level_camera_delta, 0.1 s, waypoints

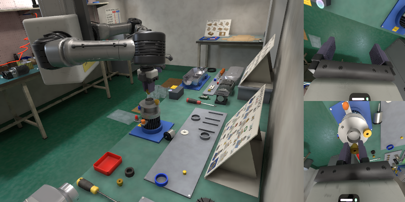R -47 393 917, 0 100 0, 76 0 -65, 22. L -9 405 1193, 0 100 0, -40 0 -92, 94. Base. Camera 637, -4 45 89, 100 8 0

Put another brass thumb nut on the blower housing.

R497509543501465500478 L500500499499499500500 B500500500
